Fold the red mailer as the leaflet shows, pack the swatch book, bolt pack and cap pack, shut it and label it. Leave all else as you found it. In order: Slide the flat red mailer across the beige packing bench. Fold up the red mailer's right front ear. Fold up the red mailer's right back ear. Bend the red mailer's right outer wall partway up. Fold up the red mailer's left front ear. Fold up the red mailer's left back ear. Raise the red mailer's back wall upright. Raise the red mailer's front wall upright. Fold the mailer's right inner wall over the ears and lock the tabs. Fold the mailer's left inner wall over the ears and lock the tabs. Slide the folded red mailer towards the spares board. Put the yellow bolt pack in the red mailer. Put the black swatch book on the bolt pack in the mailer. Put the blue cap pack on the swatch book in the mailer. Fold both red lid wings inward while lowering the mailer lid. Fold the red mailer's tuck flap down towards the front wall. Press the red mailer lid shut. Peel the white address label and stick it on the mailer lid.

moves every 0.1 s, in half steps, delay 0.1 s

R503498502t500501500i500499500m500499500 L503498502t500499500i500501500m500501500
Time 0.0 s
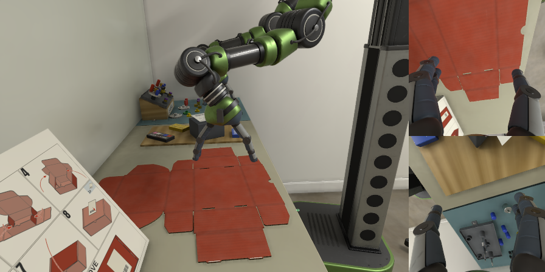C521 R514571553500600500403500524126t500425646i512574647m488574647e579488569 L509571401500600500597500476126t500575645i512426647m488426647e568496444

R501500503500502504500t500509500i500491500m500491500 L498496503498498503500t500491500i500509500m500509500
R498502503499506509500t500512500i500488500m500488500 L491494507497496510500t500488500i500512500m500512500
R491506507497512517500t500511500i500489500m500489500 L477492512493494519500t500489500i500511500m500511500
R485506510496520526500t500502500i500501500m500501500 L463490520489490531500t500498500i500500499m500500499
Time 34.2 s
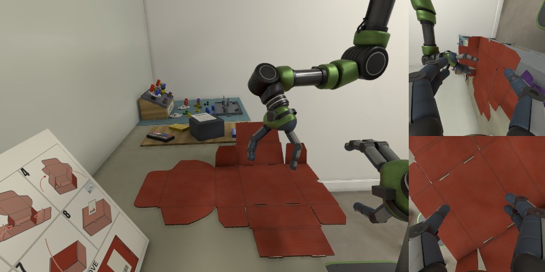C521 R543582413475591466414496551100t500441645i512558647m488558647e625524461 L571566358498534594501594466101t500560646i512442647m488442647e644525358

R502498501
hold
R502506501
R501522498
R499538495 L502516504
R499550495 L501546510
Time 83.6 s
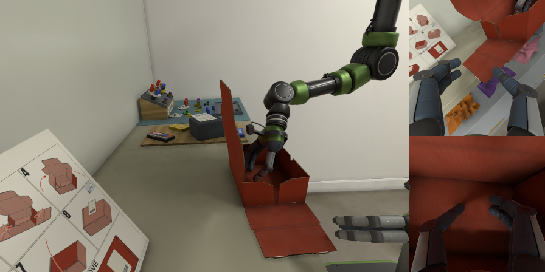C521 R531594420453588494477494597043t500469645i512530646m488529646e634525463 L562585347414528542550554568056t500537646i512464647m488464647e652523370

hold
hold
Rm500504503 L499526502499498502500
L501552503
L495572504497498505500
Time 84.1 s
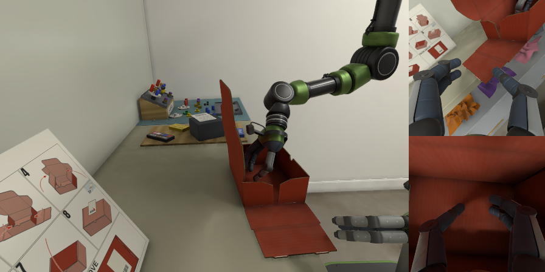C521 R531594420453588494477494597043t500469645i512530646m488529647e634525463 L561587347413527542549554568056t500537646i512464647m488464647e651523369

L482574503497502505500
L454552503493508508500
Rm500505503 L432522501493514508500
L437476500496516507500
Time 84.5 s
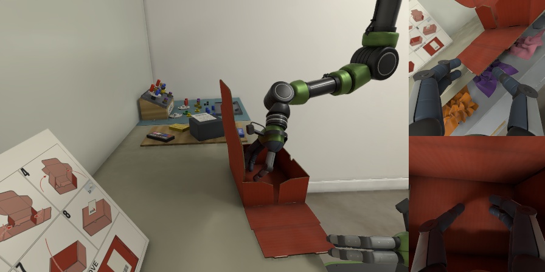C521 R531594420453588494477494597043t500469645i512530646m488529647e634525463 L559597347413525542548557567056t500537646i512464647m488464647e647524364

L461440500501514505500
L480416507507512504500
L486408515510510503500
L481410528508508498500
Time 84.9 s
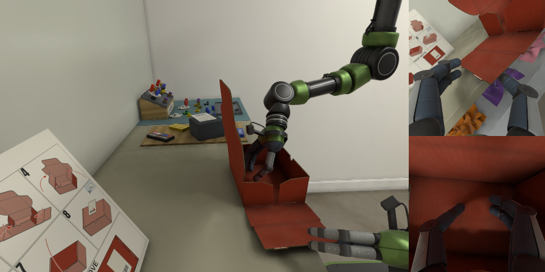C521 R531594420453588494477494597044t500469645i512530646m488530647e634525463 L551588347416521550552559562057t500538646i512464647m488464647e645525360

L473414538507506492500
L464422549507506488500
Rm500505503 L464428557506504485500
L463438566507500481500
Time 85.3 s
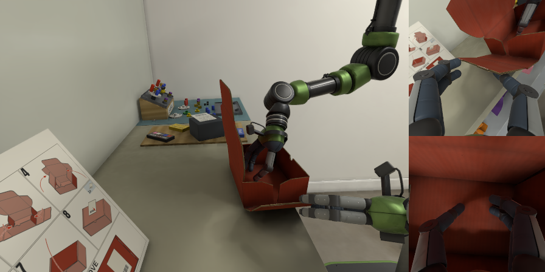C521 R531594420453588494477494597044t500469645i512530646m488530647e634525463 L547575353418523553556555562057t500538646i512464647m488464647e647525361

L465446575506496474500t500499500
L468458581508490467500
L472468586508484463500
L478480580508478463500t500499499
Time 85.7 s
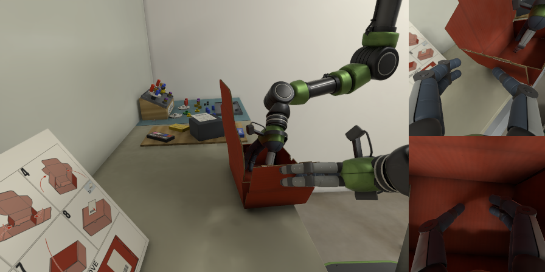C521 R531594420453588494477494597044t500469645i512530646m488530646e634525463 L541565366422534552562542566056t500537646i512464647m488464647e651524360

L482488573507474465500
L490498559506470466500
L496504549505466468500t500501500
L503512541504464470500
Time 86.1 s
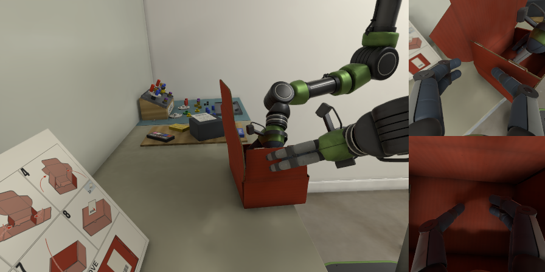C521 R531594420453588494477494597044t500469645i512530646m488530646e634525463 L539563377423547543560529575055t500535645i512464647m488464647e654524358

L504518540506462471500t500497501i500505500m500504500
L505526538505462473500t500496501m500505500
Rm500506502 L508532537505460475500t500496501i500505500m500505500
L510538534506458478500t500496501i500506500m500505500
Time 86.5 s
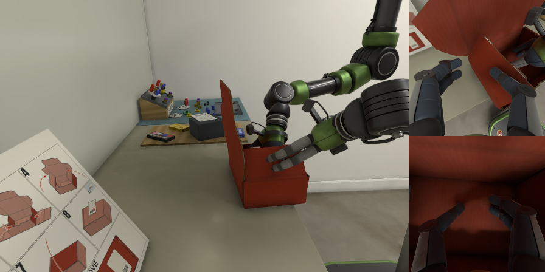C521 R531594420453588494477494597044t500469645i512530646m488530647e634525463 L540566383425559528546517587047t500531645i512467647m488466647e659523355

L511542528506458478500t500496501i500506500m500505500
L513550522506458478500t500496501i500506500m500505500
L512558514506458478500t500495500i500506500m500505500
Rm500506503 L512566503506458478500t500495500i500506500m500505500
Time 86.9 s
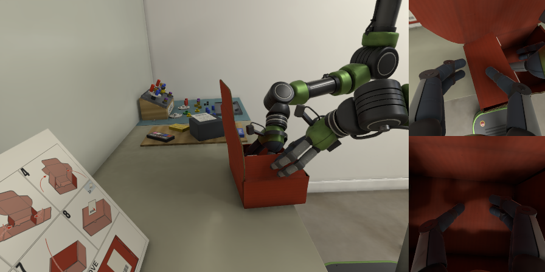C521 R531594420453588494477494597044t500469645i512530646m488530646e634525463 L542573388429569510523509597034t500524646i512474647m488473647e661522350

Rm500506504 L513570489505460480500t500495500i500506500m500505500
L513564482504470486500t500495500i500506500m500505500
L512554479502478492500t500495500i500501500m500505500
L506540485502486497500t500500499m500505500
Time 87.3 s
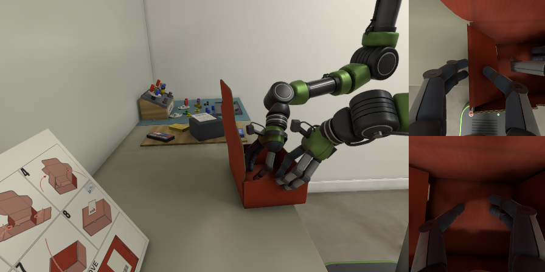C521 R531594420453588494477494597044t500469645i512530646m488530646e634525463 L544582387435576499504504600025t500520646i512478647m488477647e661522348

L503524490501490498500t500501500m500505500
L502512497503494499500m500505500
L501506498503494499500t500499500m500505500
L502506501504494500500m500505500
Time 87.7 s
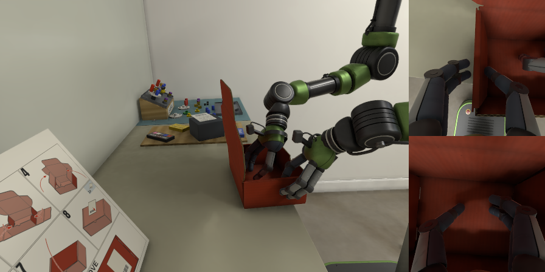C521 R531594420453588494477494597043t500469645i512530646m488529646e634525463 L545587385436576496496503600023t500522646i512479647m488483647e662522348

Lm500505500
Rm500507503 Lm500505500
L500504500500498500500t500497499i500502499m500501499
Rm500507503 Lt500486495i500510497m500509496
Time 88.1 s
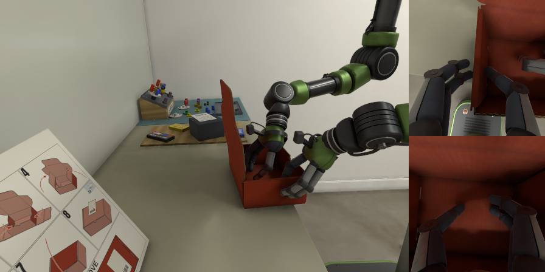C521 R531594420453588494477494597044t500469645i512530646m488530646e634525463 L545587385435576496494500600022t500522646i512479647m488487647e662522348

L499504497503500499500t500476489i500519493m500517491
L499506497514500499500t500470484i500522491m500524488
L501506494526502499500i500516493
L501506494536500503500t500472486m500524488
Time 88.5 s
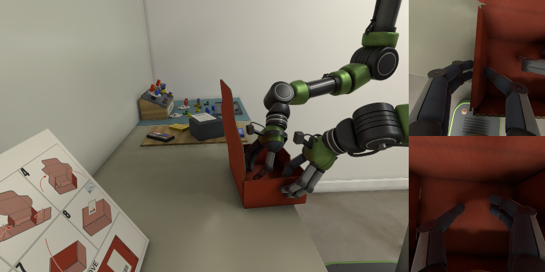C521 R531594420453588494477494597044t500469645i512530646m488530646e634525463 L545587386435576497493498600014t500518644i512487644m488488646e662522348

Rm500508503 L501508494540500503500m500525488
L501508494542500504500i500513495
L502510497543500502500
L501508498545500503500t500479489i500508497
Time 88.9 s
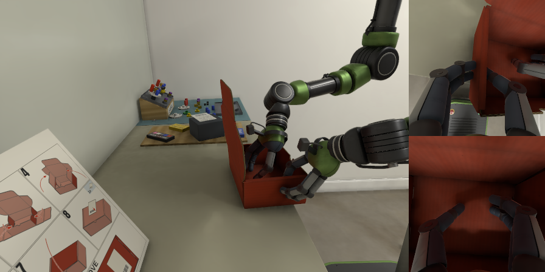C521 R531594419453588494477494597044t500469645i512530646m488531646e634525463 L545588385435575513493477597004t500513643i512493642m488490645e663522352

L501510498540500503500
Rm500506503 L502510501518500501500t500477487i500505497
L500510504493500500500i500504498m500522490
L499508509473500498500i500503499m500524489
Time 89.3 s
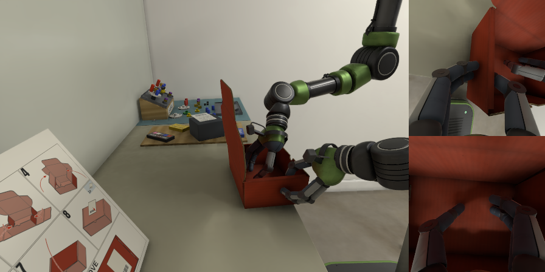C521 R531594419453588494477494597044t500469645i512530646m488531646e634525463 L545588384434570527494459591006t500515644i512495641m488489645e662522355

L499510509464500497500
Rm500506503 L500510507461500495500
L500510507461500495500t500478488i500506498m500524488
L500512507461500495500
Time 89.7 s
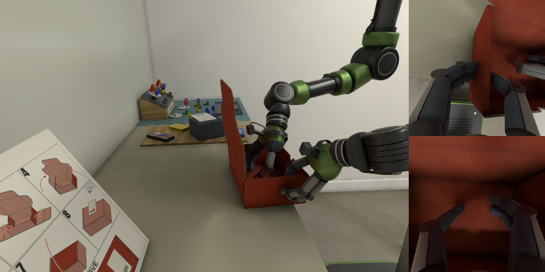C521 R531594419452588494477494597044t500469645i512530646m488531646e634525463 L545588385434574513493476597004t500513643i512493642m488490645e663522352

L500514507463502496500
Rm500506503 L501518505472502497500
L501526503t500480490i500510496m500522489
Rm500505503 L502532501
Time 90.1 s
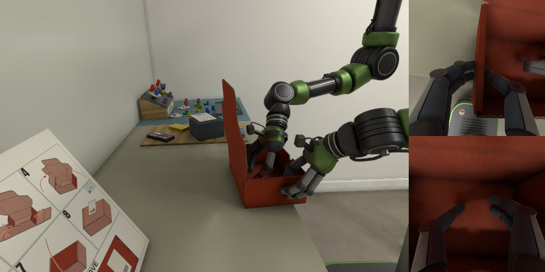C521 R531594420452588494477494597044t500469645i512530646m488531646e634525463 L545589385435576497493499600003t500512642i512491643m488491644e662522348

L502538501t500480489i500512495m500519491
L502538501
Rm500505503
hold
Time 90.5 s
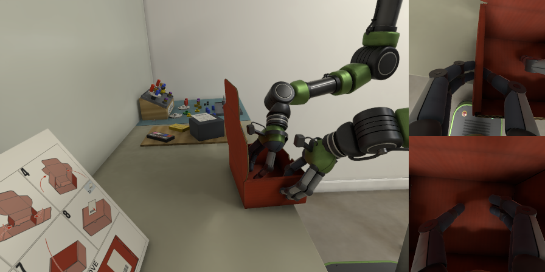C521 R531594420452588494477494597044t500469645i512530646m488531647e634525463 L545589385434575496493500600003t500511641i512491642m488491644e661522348

hold
R507484504494502499500 L503528495
R511446504495506501500 L503518490
R515404506494510506500 L504510486
R513376513494514510500m500498498 L504504486
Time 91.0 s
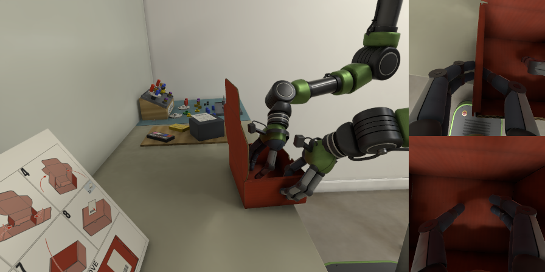C521 R532589420452587493478496598046t500469645i512530646m488535649e638525464 L545589385435576496493500600003t500511641i512491642m488491644e662522348

R526384539496514511500m500496497 L504504486
R536402568496514511500m500496497
R543426595496514511500m500498499
R547440614497514512500 L502504497
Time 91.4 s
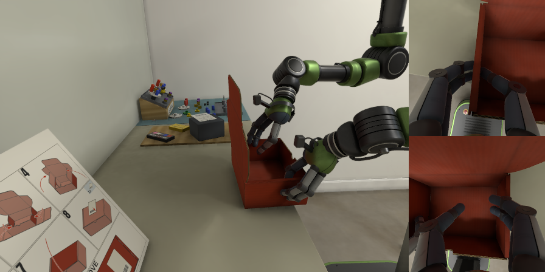C521 R536571427446584495486497599044t500469645i512530646m488530647e650525467 L545589383436576496493500600003t500511641i512490643m488491644e663522348

R547450621497514512500 L499500497500502500500
R547452621498514511500 L497496498500506500500
R547452621498514511500 L493488496500508500500
R545452617498514511500 L489482496500512500500t500483492i500511495m500519491
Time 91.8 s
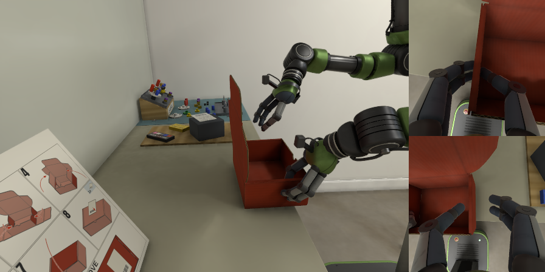C521 R544562447440580497494499600044t500469645i512530646m488530647e664522463 L545589383436577497495500600003t500511641i512491643m488491645e663522349

R540460601498512511500 L489480496500510500500t500481491i500511495
R531470577 L490484497500510500500t500480490i500512495m500520490
R517484545500506504500 L494488499t500479489i500513494m500521490
R508494521
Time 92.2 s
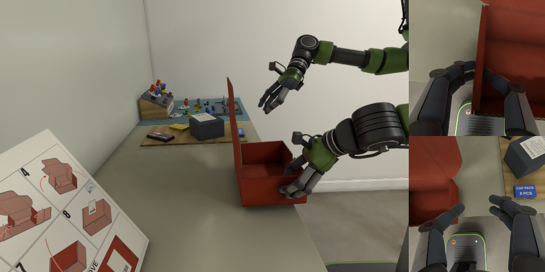C521 R550555462436577500500500600044t500469645i512530646m488530647e668521457 L543586382436577500500500600004t500512642i512491643m488491645e662522350

hold
hold
hold
hold
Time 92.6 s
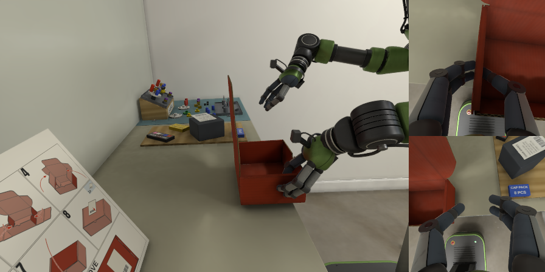C521 R551555465436577501501500600044t500469645i512530646m488530647e669520456 L543585382436577501501500600004t500512642i512491643m488491645e661522350

hold
L504500500
hold
hold
hold
